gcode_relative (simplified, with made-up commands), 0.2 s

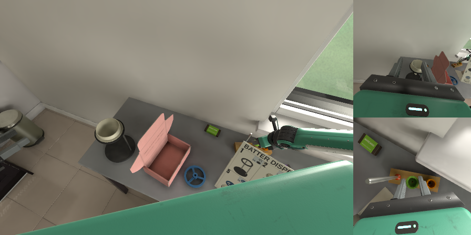R 436 -509 99, 40 3 -92, 9 -100 1, 34. L 474 411 415, 75 -62 -23, -64 -77 -1, 52. Base. Head -12 54. Camera 125 -16 868, 58 -12 -81, -21 -98 0

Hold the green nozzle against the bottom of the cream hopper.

T1 G91 G1 X-0.4 Y0.0 Z2.1 A0.1 B0.1 C0.3 S0.0
T2 G91 G1 X0.6 Y-1.2 Z-0.9
